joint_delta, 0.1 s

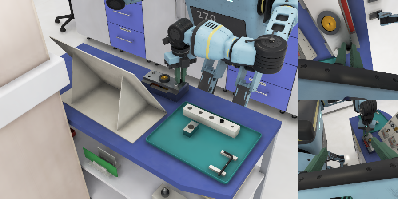R joints 55 60 21 135 -44 86 -12, 261 -233 350, 8 88 -46, 100 -8 3, 110. L joints 105 20 -87 108 -94 92 -31, 411 32 69, 0 -1 -100, -88 47 0, 12. Torso joints 456. Base. Camera 1270 663 839, -57 -53 -63, -65 76 -6

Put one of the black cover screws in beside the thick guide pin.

R500500498500499499500500 L505501494501499497214488 B500500500
